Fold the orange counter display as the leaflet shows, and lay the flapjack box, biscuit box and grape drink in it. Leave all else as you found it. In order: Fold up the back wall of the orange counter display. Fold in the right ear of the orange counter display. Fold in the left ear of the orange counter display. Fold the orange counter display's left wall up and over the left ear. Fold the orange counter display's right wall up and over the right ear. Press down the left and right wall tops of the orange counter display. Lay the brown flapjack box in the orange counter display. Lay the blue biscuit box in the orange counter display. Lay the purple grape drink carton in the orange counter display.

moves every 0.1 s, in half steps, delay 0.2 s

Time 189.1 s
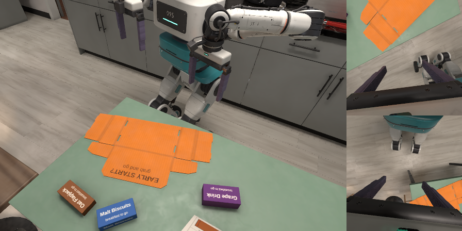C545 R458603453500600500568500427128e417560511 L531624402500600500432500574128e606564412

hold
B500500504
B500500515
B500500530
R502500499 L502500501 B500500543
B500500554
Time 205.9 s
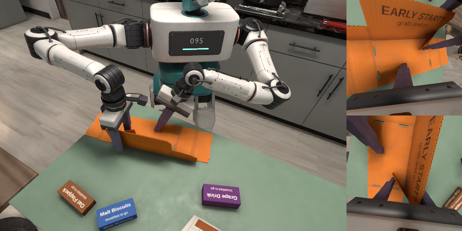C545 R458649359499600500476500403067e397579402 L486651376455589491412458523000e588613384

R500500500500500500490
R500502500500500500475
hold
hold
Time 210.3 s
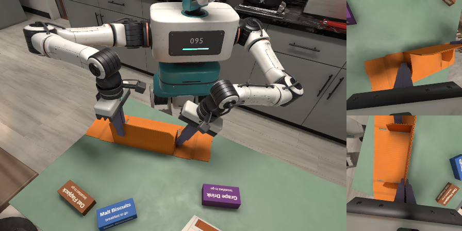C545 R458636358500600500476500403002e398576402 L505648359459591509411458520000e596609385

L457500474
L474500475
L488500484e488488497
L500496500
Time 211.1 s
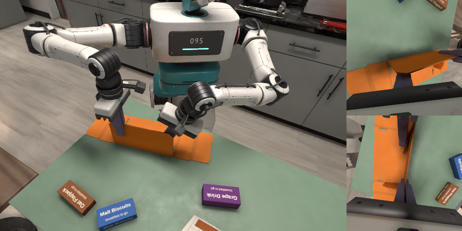C545 R458636358500600500475500403002e398576402 L492646357459591510412458521000e585606382

L602474497499500487500
L610492481498502485500
L612508473498502483500
L608520472498500483500
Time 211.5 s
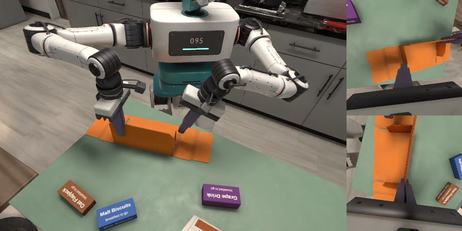C545 R458636358500600500475500403002e398576402 L512637363464593508409463521000e600603384

L591532476497500487500
L571542481499500489500
L546554489499500489500e525510515
L524558494498500491500
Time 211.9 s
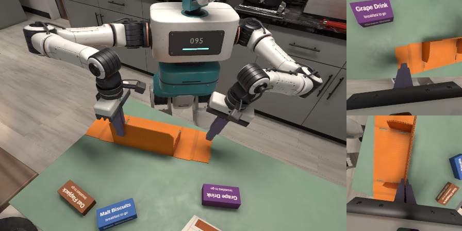C545 R458636358499600500475500403002e398576402 L535641357474596506406474522000e612602389

L509536496
hold
hold
L499500502
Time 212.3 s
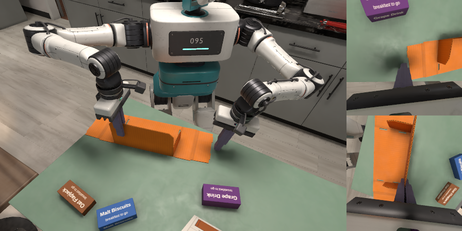C545 R458636358499600500475500403002e398576402 L541651355480598505405479522000e616605391

R500498500
R500486500
R500472500
R500466500
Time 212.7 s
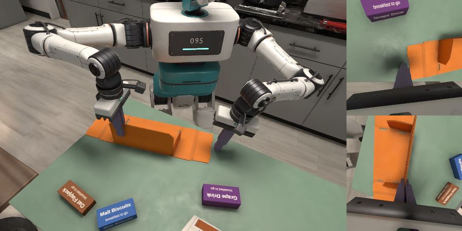C545 R458636358499600500475500403002e398576402 L541652355480598505405479522000e616605391

R500468500
R500480500 L492502500499502502500
L483504502501504504500
L485502502502504507500
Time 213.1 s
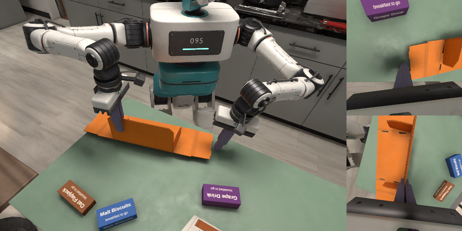C545 R458629358499600500476500403002e398574402 L541652355480598505405479522000e616605391

R500500500 L491494502503502511500
L494482500505500520500
L493468502507500529500
L489458503507500529500
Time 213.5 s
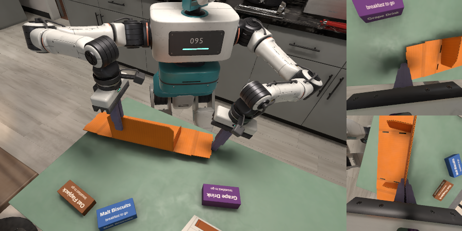C545 R458628358499600500475500403002e398573402 L538652356475596507407474524000e616607392

L483452504506500526500
L476450504504500517500
R504500501 L472450505502498509539
L463450509
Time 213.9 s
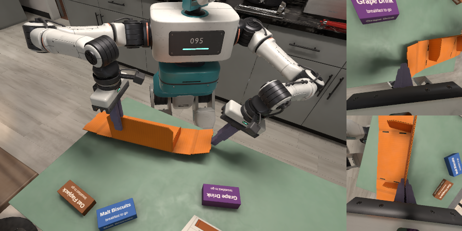C545 R457628358499600499474499403002e398573402 L536643357456589512414454522000e620609395

R504502501 L458454510
R504512501 L454464511
R502524501e497502503 L452478510
R500528500 L456494511
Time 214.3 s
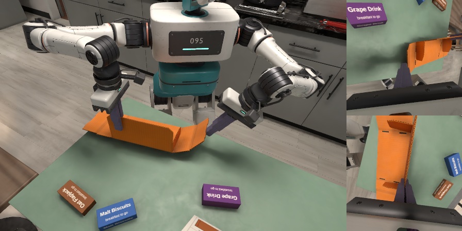C545 R458629358499600500475499403002e398573402 L530633358452587512416451522000e616605391

R501526498 L460504510
R502522499 L460510510
R500516500 L460514510
R500508500 L458516512
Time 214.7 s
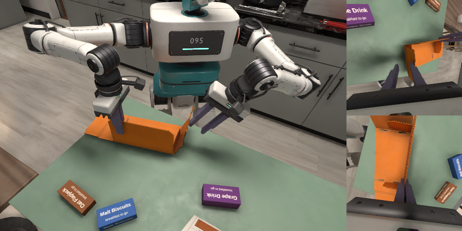C545 R458634358500600500476500403002e398574402 L520630361452587512416451521039e610603388

L456518511
L460524510
L466530510
L473534508501500496500e481504495
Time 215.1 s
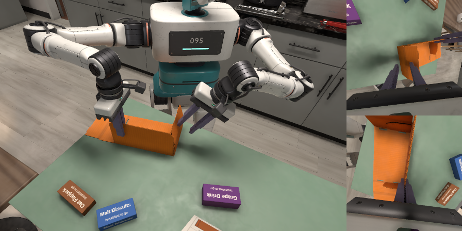C545 R458636358500600500476500403002e398575402 L510633363452587512416451521039e604605386

L480536505499502489500
L487536503494502474500
L491536504490500458500
L496536501488500451500
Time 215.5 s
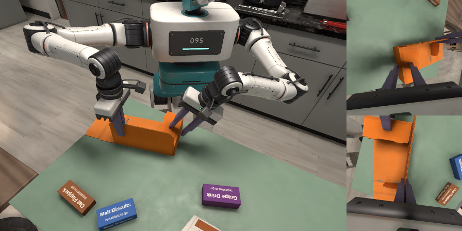C545 R458636358500600500476500403002e398575402 L504639365455588512414453522039e599606385

L500534500487500453500
L502530499488500460500
L502526499492500469500
L502516499496500483500
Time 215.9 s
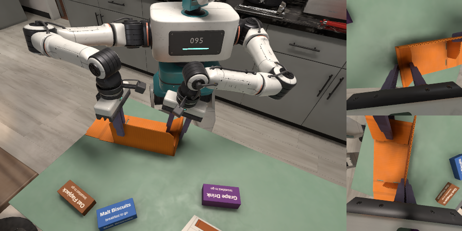C545 R458636358500600500476500403002e398575402 L503646365486599504404485525039e583597381

L502508499499500496490
L509502496498500499461
L514500495
R498502499 L516496496
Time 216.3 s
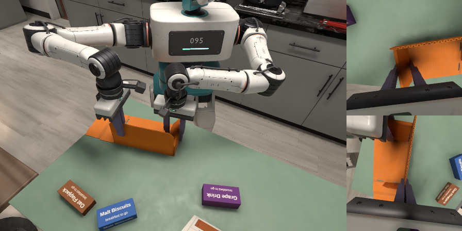C545 R458636358500600500476500403002e398575402 L503650365500600500403500525039e575595381

L516496496
L513498497
hold
hold
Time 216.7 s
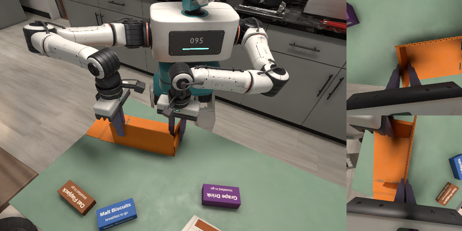C545 R458636358501600500475500403002e397575402 L505649364499600500403499525020e578595381

hold
hold
L500500500500500500507
L500504500
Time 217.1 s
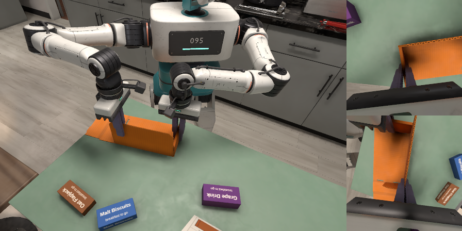C545 R458636358500600500475500403002e398575402 L506650364500600500403500525009e578595381

L500508500
L500514500
L500518500
L500522500
L500524500
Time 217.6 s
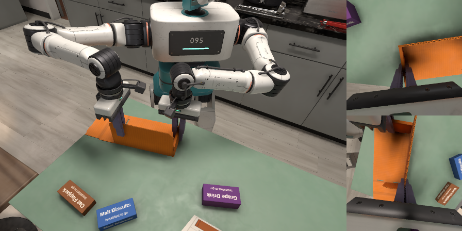C545 R458636358500600500475500403002e398575402 L506650364500600499403500525010e579595381

R500502500500500500522 L500524500502500499490
hold
hold
hold
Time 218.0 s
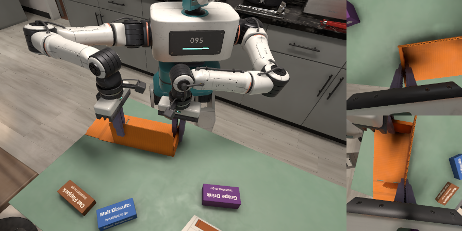C545 R458636358499600499475499403002e397575402 L506651364501600499403501525010e578596381

hold
hold
R492500498 L500516500
R459498508 L500512500
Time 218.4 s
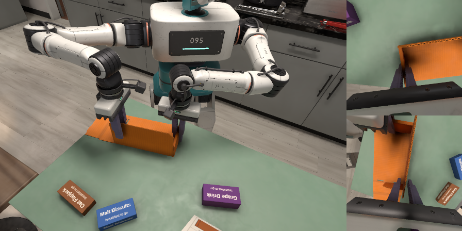C545 R458636358499600499475499403024e397575402 L506651364500600499403501525009e578596381

R423496519500498500476 L500508500
R412498527499486498500 L500506500
R420500531497470497500
R430504540495446497500
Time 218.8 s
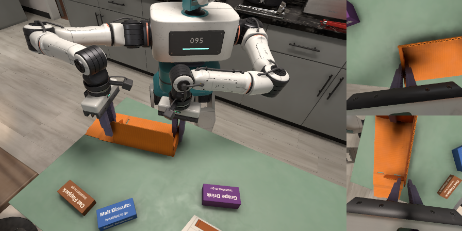C545 R446636361500600499478499403024e392578409 L506651364500600499403500525009e578596381

R440506547495424495500
R446508550493414494500
R448512550491410494500
R450518551491408494500e493544589
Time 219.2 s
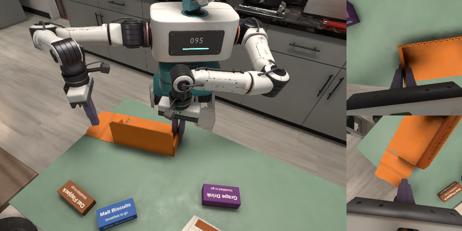C545 R432637370506600496524495403000e384586429 L506651364500600499403500525009e578596381

R454524548489408493500e500544581
R464534542487412495500e506540574 Le500496500
R472544536487422495500e510532567
R483548525491444496500e509520546
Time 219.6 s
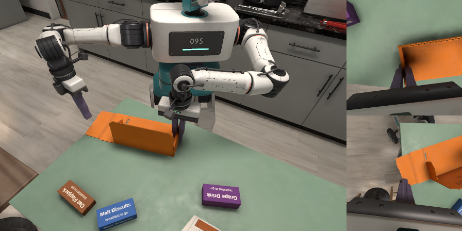C545 R421641382515599494580484442000e382596449 L506651364500600499403500525009e578596381

R490546514496468499500e505512528
R497530505498486501500
R498514499
R498506499500500500500
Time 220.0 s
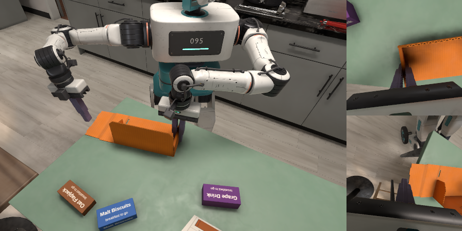C545 R418651387520598495595479475000e384601460 L506651364500600499403500525009e579595381

hold
hold
L500494500
L499482502
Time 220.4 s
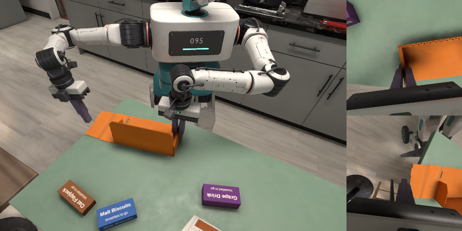C545 R417652386520598494595479476000e384601461 L506651364500600499403500525009e579595381

L499474502
R502500501 L500476500
R513500499501500498500 L500488500
R521500497501500496500
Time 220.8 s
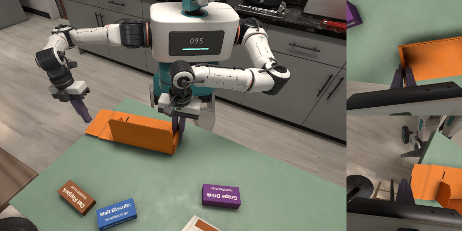C545 R417652386520598494595479476000e384601461 L506648364501600500403501525009e578593381

R517498496498500491500
R509494496497500487500
R504482499495500480500
R507468498492500473500
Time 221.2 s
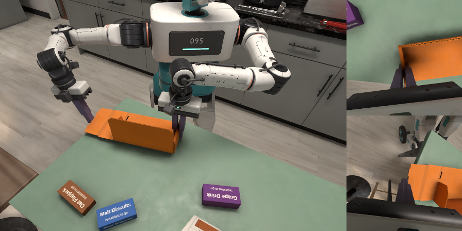C545 R421652386525597494594475476000e384601461 L506646364501600500403501525009e578593381

R511458497493500471500
R516454496494500474500e504518507
R522452495496500483500
R526452494498500491539
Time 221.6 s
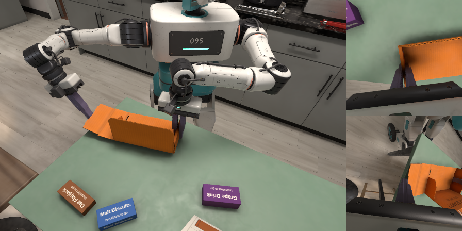C545 R423644385543590489587456477000e385604465 L506646364500600500403500525009e578593381

R533452492
R540454490 L498500499
R544466489 L498506499
R546480489 L498514499
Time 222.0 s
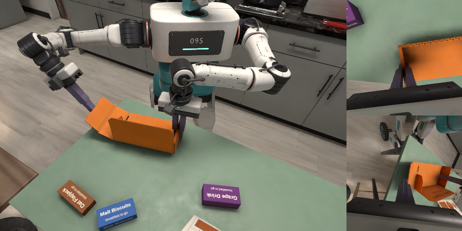C545 R429633384548587488584450478000e385604462 L507646364501600500403501525009e578593381

R544496489 L498518501
R538506489 L500516500
R537512491 L500512500
R542514490 L498508499
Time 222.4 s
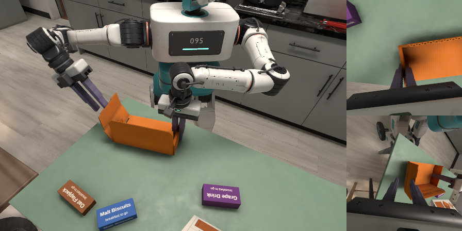C545 R438630381548587488584450478039e383600456 L506649364501600500403501525009e578594381

R544516489 L500506500
R542518488
R537522491
R533528492
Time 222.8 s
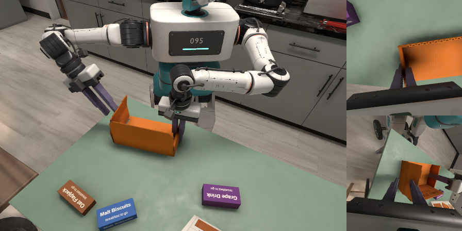C545 R448633379548587488584450478039e382597452 L506651364500600500403500525009e578595381

R529534493501500504500
R522536495503500511500
R513534497508500527500
R509534498510498540500
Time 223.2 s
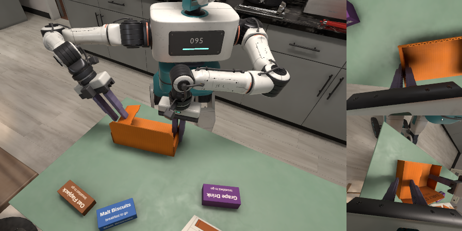C545 R455639377546588488585452478039e382595447 L506651364500600499403500525009e579595381

R504534499513498547500
R500534500513500547500e532448386
R498530501510500540500
R498524499507500531500
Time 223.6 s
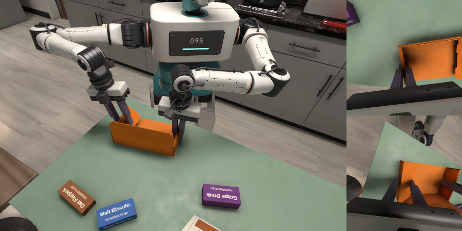C545 R457646377519598496595481476040e384587429 L506651364500600500403500525009e579595381

R498518499504500517500
R496508499501500504461
R491502502500500500500
R487500503
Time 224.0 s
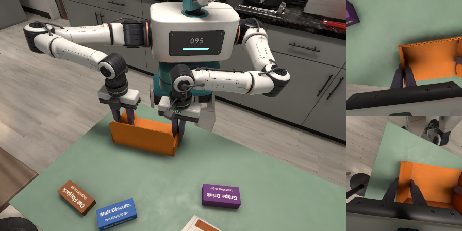C545 R456650377500600500597500475039e390580413 L506651364500600500403500525009e579595381

R484498504
R486496505
R491498502
hold
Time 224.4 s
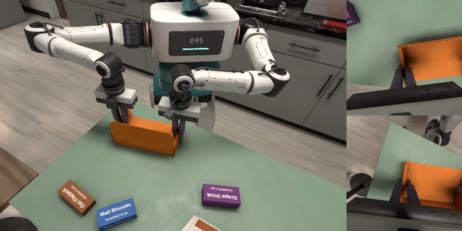C545 R453650378500600500597500475009e389581416 L507651364501600499403501525009e579595381

hold
hold
R500502500500500500507
R500504500
R500508500
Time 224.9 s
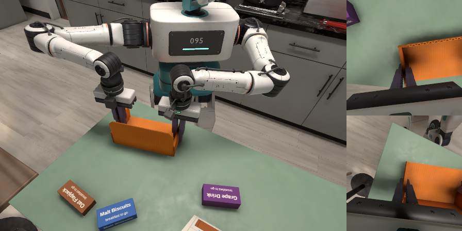C545 R453649378500600500597500475008e388581416 L506651364500600500403500525009e579595381

R500514500
R500518500
R500522500
R500522500
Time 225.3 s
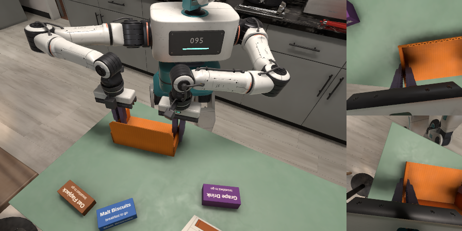C545 R453650378500600500597500475010e388581416 L506651364500600500403500525009e579595381

R500520500502500501521 L498502499500500500521
hold
hold
hold
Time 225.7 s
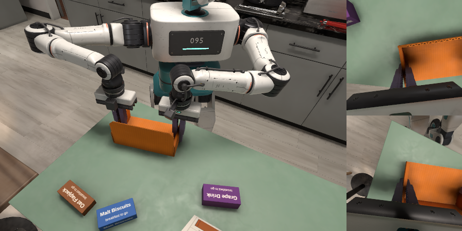C545 R453651378499600500597501475010e389582416 L507651364500600500403500525009e579595381

hold
hold
hold
R502506501
hold
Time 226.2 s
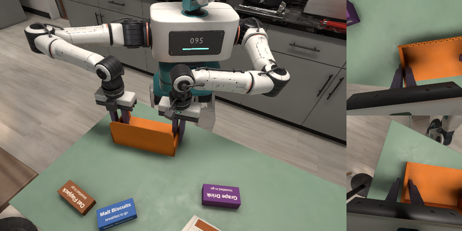C545 R453652378499600500597501475030e389582416 L507651364500600500403501525009e579595381

L500500500
R500500500 L500494500
R500466500 L501466498
R500430500 L501436498e495452497
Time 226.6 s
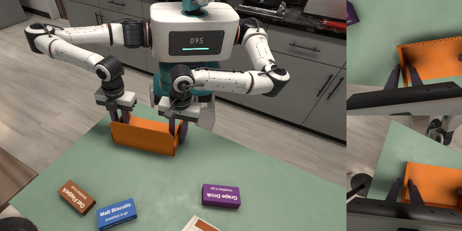C545 R453652378500600500597500475030e389582416 L506651364500600500403500525030e579595381

R496420501e501484502 L504428499e500434500
R489434503e497484512 L511440497e508438502
R482466506e494494517 L516470494e514460504
R482494506 L518496494e516480502
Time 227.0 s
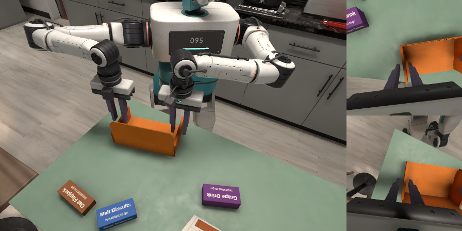C545 R452639378500600500597500475030e389579416 L507638364500600499403500525030e578586381

R489516503 L513516497
R496526501500500500500 L504524499
R498524499 L500524500
R498526499 L500524500
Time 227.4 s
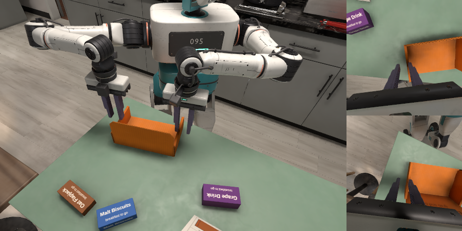C545 R449638379500600500597500475030e387580420 L510638363500600500403500525030e582581381

R498526499 L502524501
L502524501503500497500
hold
hold
